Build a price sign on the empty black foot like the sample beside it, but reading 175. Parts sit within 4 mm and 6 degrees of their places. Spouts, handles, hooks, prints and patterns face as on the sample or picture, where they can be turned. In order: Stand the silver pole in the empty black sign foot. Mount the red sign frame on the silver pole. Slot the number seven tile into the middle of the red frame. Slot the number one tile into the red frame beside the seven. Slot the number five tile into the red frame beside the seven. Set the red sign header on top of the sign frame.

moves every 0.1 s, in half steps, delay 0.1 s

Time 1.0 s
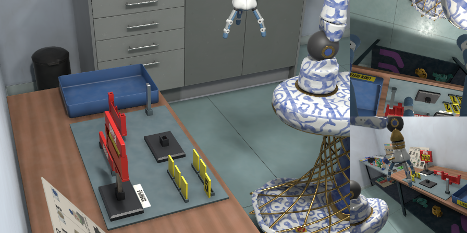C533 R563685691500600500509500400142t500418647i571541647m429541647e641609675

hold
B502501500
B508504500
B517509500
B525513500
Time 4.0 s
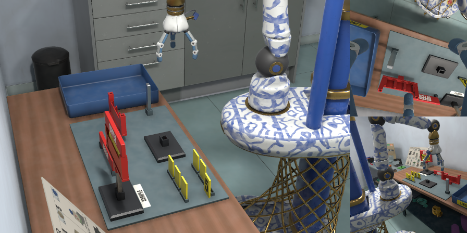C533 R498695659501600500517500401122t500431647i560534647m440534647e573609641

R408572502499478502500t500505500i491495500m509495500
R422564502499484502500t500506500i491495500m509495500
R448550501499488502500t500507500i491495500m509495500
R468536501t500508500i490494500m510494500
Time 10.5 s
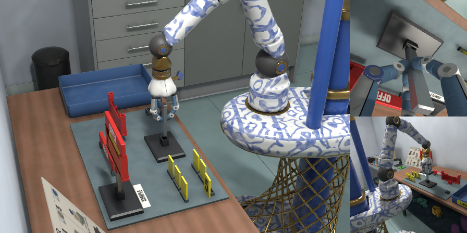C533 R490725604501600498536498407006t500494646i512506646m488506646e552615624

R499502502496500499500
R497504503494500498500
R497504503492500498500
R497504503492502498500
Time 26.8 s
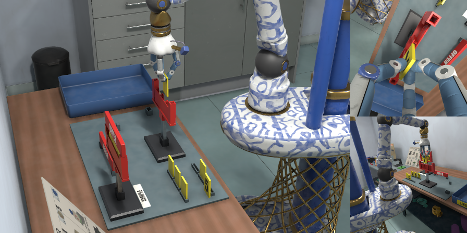C533 R491687602505600502406505466003t500489647i507506645m493506646e565611625

hold
R500500500
hold
hold
hold
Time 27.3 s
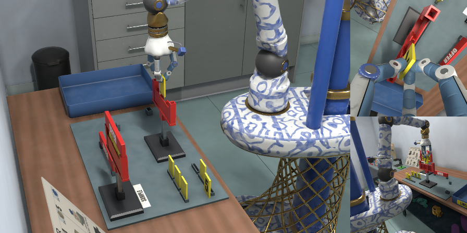C533 R489687602504600502406505466003t500489647i507506645m493506646e563612624

R504504501498498501500
R506510500497496503500
R504514499i496495497m504495497
R502518501
R500528500
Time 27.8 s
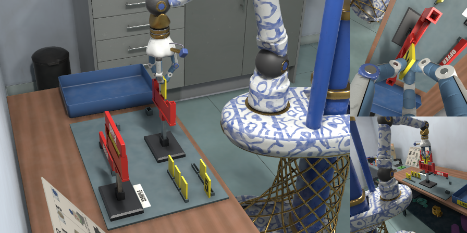C533 R490689602503600501407503464003t500489647i507506645m493505646e564611625

R500538500
R498542499
R500542500t500505498i497496498m503497498
R500532500t500502499i499499499m501499499
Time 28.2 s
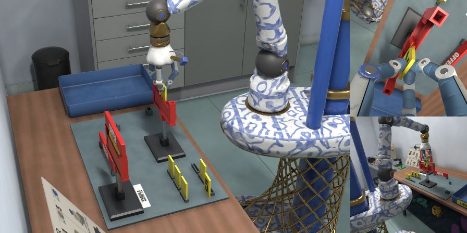C533 R490697602503600501407503464003t500488647i507505645m493505646e563612624

R500522500t500499500i501500500m499500500
Rt500499500i501501500m499501500
Rt500498500i502501500m498501500
Rt500498500i503501500m497501500
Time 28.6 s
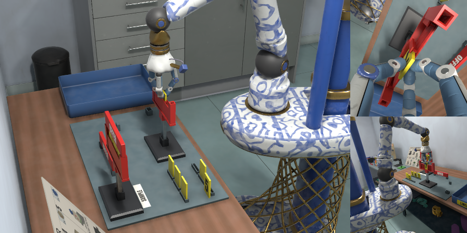C533 R490702602503600501407503464006t500487647i508506645m492506646e562612623

Rt500495499i506503500m494503500
Rt500495500i507503501m493503501
hold
R499498502i504501501
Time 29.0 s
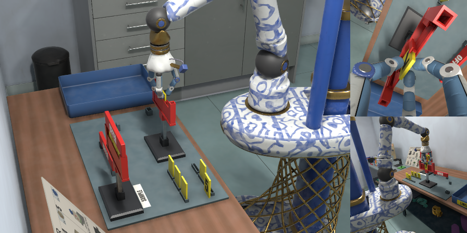C533 R490702602503600501407503464017t500482647i513509645m487509646e562612623

R499484502m498501500
R502470494
R508460467m499500500
R512460437
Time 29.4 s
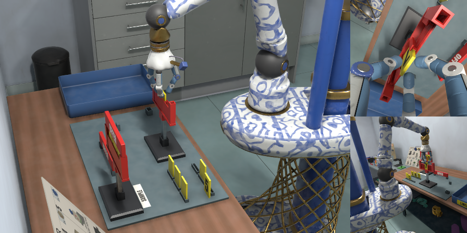C533 R490698601503600501407503464022t500481647i516509646m484510646e563612623

R519468410e506504473
R523482394498500501500e503508463
R524510392
R524536399
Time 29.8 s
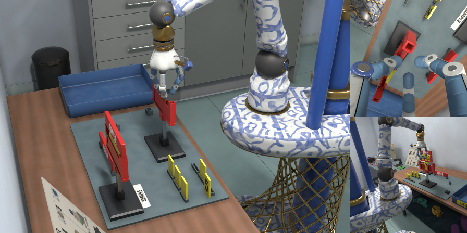C533 R494692584502600501407502464023t500481647i516510646m483510646e564613619

R524560407499502502500
R522574413
R523580417
R520582420498500501500
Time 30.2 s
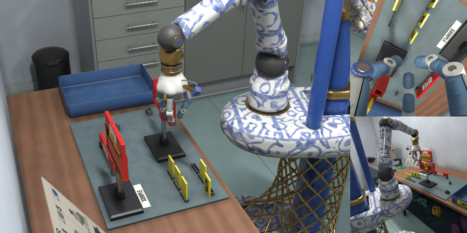C533 R499703564501600501406502465023t500481647i516510646m483510646e562617608

R520584420
R521582421497500503500
R518572432
R514560446
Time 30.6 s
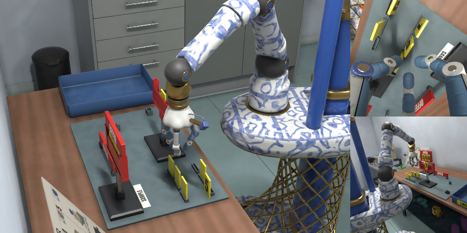C533 R503720547500600501406501465023t500481647i516510646m483510646e559624596

R507546462
R504534478
R503516490
hold
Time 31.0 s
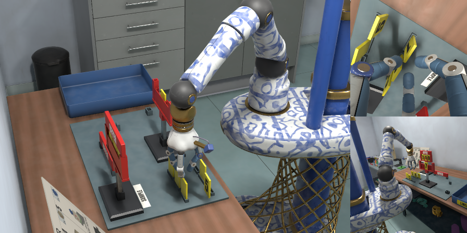C533 R505730539500600500406500465023t500481647i516510646m483510646e557630589

hold
hold
hold
R498518501500502500500
R496536501t500504499i498499500m502499500
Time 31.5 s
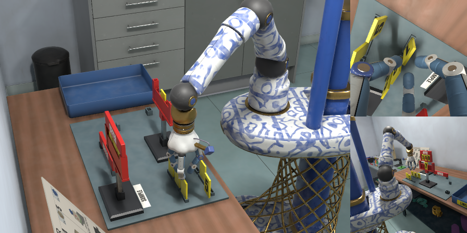C533 R506731538500600500406500465023t500481647i516510646m483510646e557630589

R496542501t500506499i496498500m504498500
R499534502e498514485
R501520502t500504500i496498500m504498500
Rt500504500i496498500m504497500
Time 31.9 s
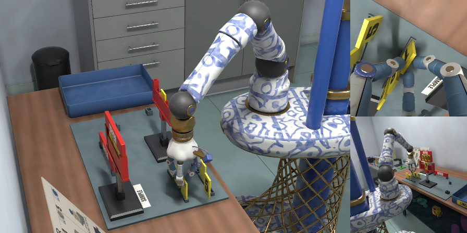C533 R505738538500600500406500465015t500486646i514508646m486508647e556633586

R500500500t500504500i496498500m504497500
Rt500499500i496497500m504497500
Rt500501499i498498499m502498499
Rt500505497i495496496m505496496
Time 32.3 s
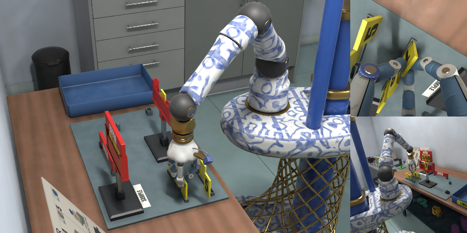C533 R505739539500600500406500465008t500488647i510507647m490506647e556633585

Rt500507497m505497496
Rt500507497m504497497
Ri498497499
Rm502496499
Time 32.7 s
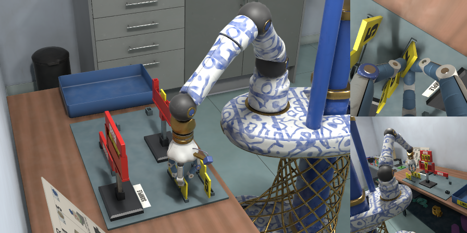C533 R505740539500600500406500465004t500489646i507506645m493506645e556633585

R500496500i498496499
R500482500
R499462502i499495498m502495498
R498432506
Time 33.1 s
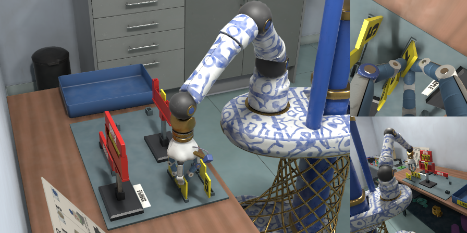C533 R505737538500600499406499465004t500489646i507506646m492506646e556633586

R494408513
R488400534
R479406556501500498500i499496499m501495499
R471418575
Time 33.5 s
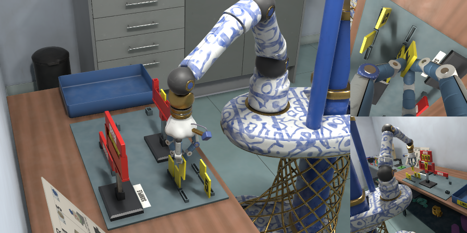C533 R503719543499600499406499465004t500488646i508505645m492505646e559626593

R467424584503500497500
R465430590t500506498i496497498m504497497
R465434590
R466436592503500497500
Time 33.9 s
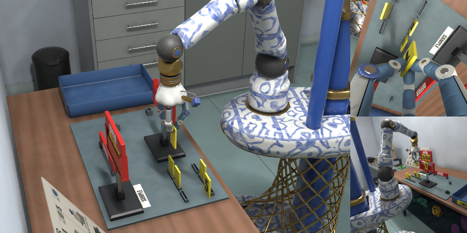C533 R496703561501600500406501465004t500488647i507505645m493505646e560619605

R468438595
R471446596
R478456596501500498500
R492466583
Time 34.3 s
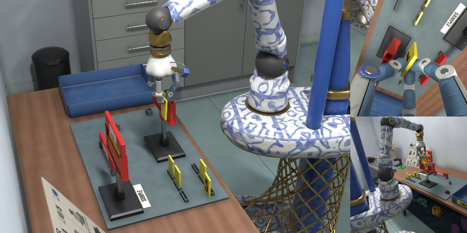C533 R490691580502600501406502465004t500489647i507506645m493506645e560615614

R507476567
R521490542
R525498522502500499500
R517502507
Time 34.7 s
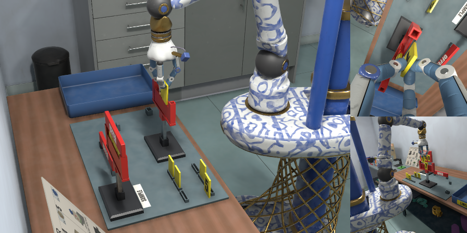C533 R492687593503600500406503466004t500489647i507506645m493506645e564612622

Rt500506497i497495497m503496498
R500500500
Rt500505497i497496497
hold
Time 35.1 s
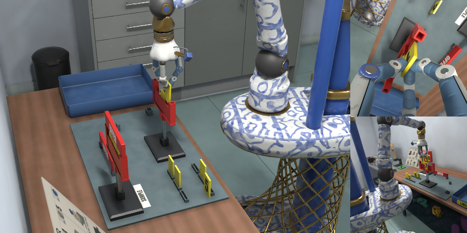C533 R493688593503600501406504466004t500489647i507505645m493506645e565612624

R499502498499500498500
R499506496499498496500
R499510496499498496500
R501514498499500496500
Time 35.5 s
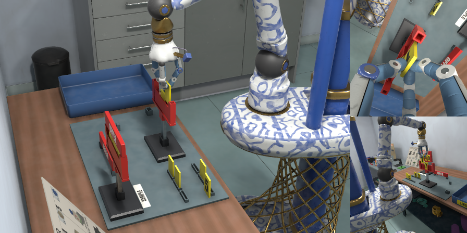C533 R493689593506600501407506465004t500488646i507505645m493506645e564612623

R500524500
R500534500
R500544500
R500546500e494504484
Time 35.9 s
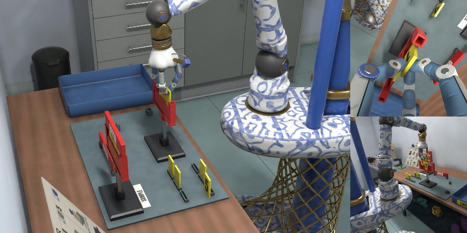C533 R493694592507600501407507465004t500488646i507505645m493506645e562613621

R500538500t500502499i500499500m500498499
R500524500t500497500i505502501m495502500
R499510502t500493500i509504502m491504501
R500502500t500493500i509504502m490504502
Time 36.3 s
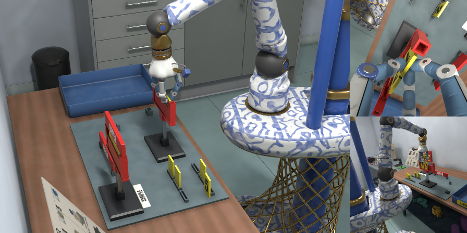C533 R493701592507600501407507465008t500486646i509507645m491506645e561613619

Rm494503501
R500500500
R500496500i501500500
R500482500
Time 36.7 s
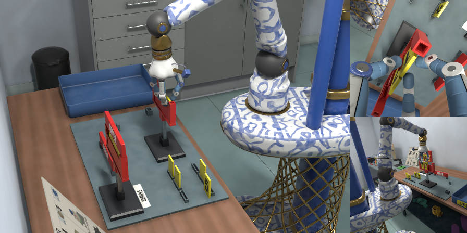C533 R493701592507600501407507465023t500480646i517510647m483510646e561613619

R504464493500502500500
R518454468501512502500
R535456437501524502500
R549476412501536502500
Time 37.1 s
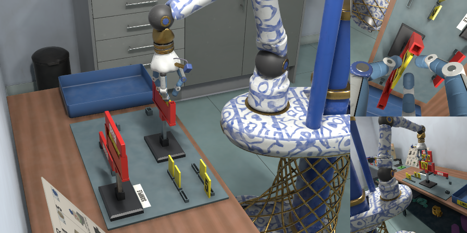C533 R495694588506600501405506471023t500480646i517510647m483510646e563613620

R556504404501546502500
R555540408503556503500
R554570416503566503500
R552586422501570504500
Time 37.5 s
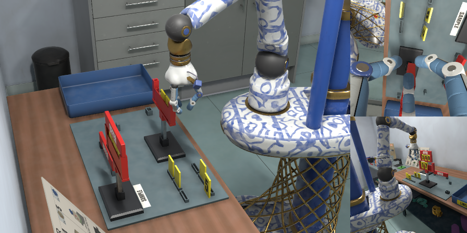C533 R505696571504600501400504499023t500480646i517510647m483510646e567613616

R549588425499568504500
R548590429499562504500
R546592428499554504500e514528433
R542582437499540504500
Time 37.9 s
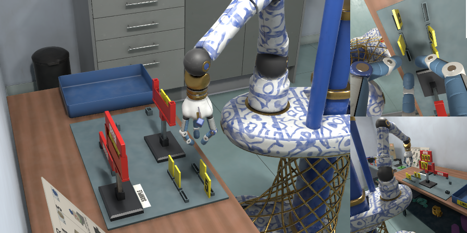C533 R517716553501600501413501549023t500480646i517510647m483510646e568616606

R536572448499530504500
R523554465498520501500
R513538479498512501500
R505520491
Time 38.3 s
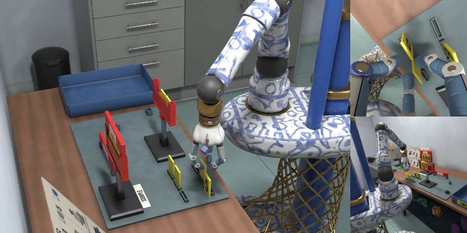C533 R524730544500600500424500566023t500480646i517510647m483510646e571622594

hold
hold
hold
hold
R500516500
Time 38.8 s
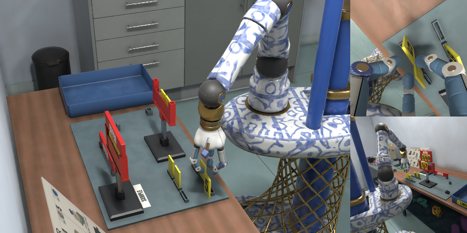C533 R524731543499600500425500567023t500480646i517510647m483510646e571623592

R500534500t500503500i497498500m502499500
R500540500t500505500i495497500m504498500
R500534500t500505500i495497500m504498500
R500518500500502500500t500505500i495497499m504498500
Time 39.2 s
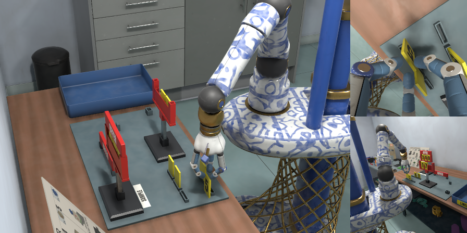C533 R524737543499600500425500566019t500483647i515508647m484509646e569625590

R500506500t500505500i495497499m504497500
Rt500505500i495497500m504497500
Rt500499500i500500499m504497500
Rt500499500m505498500
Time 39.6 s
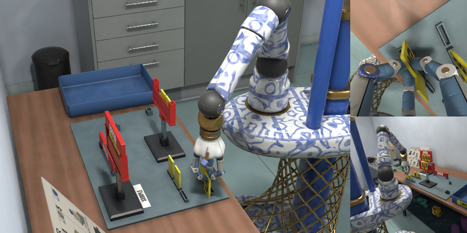C533 R524739543499600500426500567009t500488647i511506647m488506647e569626589

Ri500500499m506498499
Rt500501499m502500499
Rt500504498i494497498m505498497
Rt500506497i491496496m507496496
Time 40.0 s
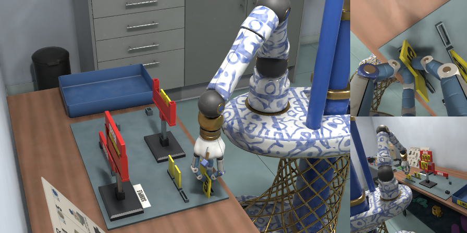C533 R524739543499600500426500567008t500487647i512507647m492504647e569626589

Ri492496496
R499496502
R497480503500496500500
R494458507500488500500
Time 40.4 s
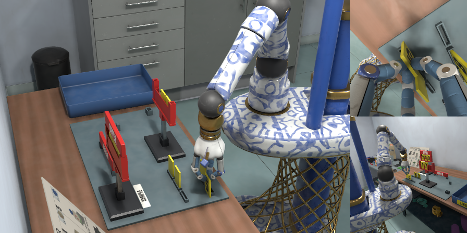C533 R524739543499600500426500567004t500490645i511506647m493502646e569626589

R478430525501470498500m505499497
R465412546501448498500
R460406565501426498500
R466410578500410500500
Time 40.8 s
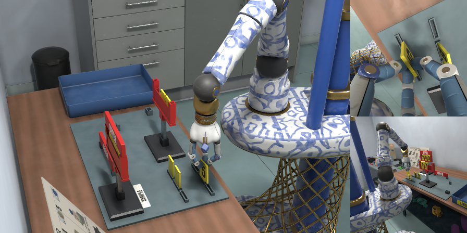C533 R520726548500600500413500550004t500490645i511506647m493502645e568620598

R474418582501400498500
R480428580501394498500
R485436573501390498500
R486440569501390498500
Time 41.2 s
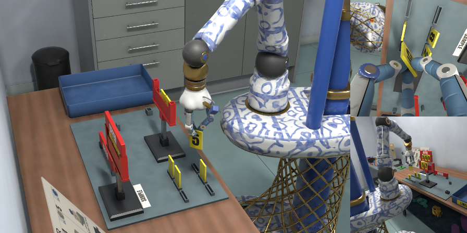C533 R515711562501600499400501493004t500490645i511506647m493502645e568613615

R485444564501392498500
R483448564501392498500
R480452567501390498500
R473456571501390498500
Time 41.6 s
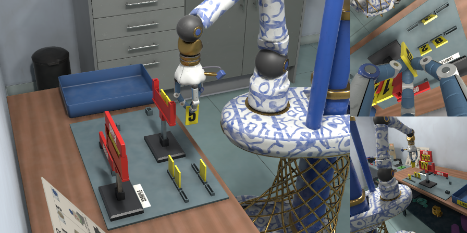C533 R511697578502600500442501419004t500490645i511506647m493502645e571610626

R463460577499390498500
R455460582499392498500
R445460588499398498500
R434464589498404499500
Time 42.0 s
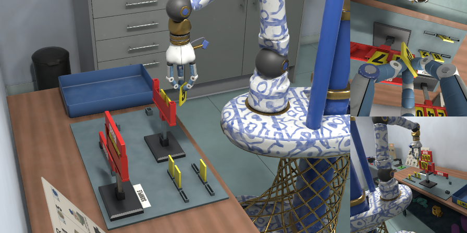C533 R503688594503600500516500401004t500490645i511506647m493502645e572609631

R429480579498418499500
R434498560500438500500
R453516532500456500500e465510477
R475526513500470500500
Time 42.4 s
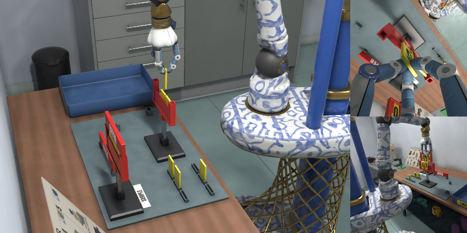C533 R491684608504600500564498423004t500490645i511506647m493502645e565611630

R491518502
hold
R500500500
hold
